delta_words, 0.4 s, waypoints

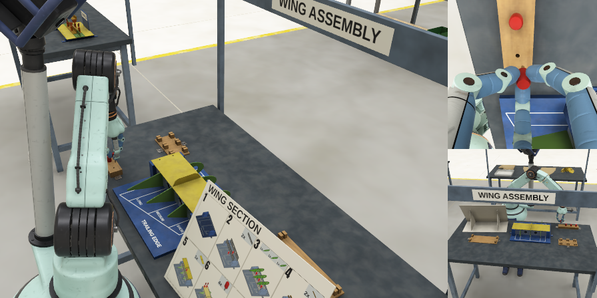R -380 860 1285, 0 100 0, 100 0 0, 9, tips 0 -12 146, 12 6 146, -11 7 146. Base. Camera 939, 0 54 84, 100 -1 0

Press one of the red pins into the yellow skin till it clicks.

R right 87 up 39 near 19 tipaway 0 open 7t500522486i472485478m529482476 B500500500
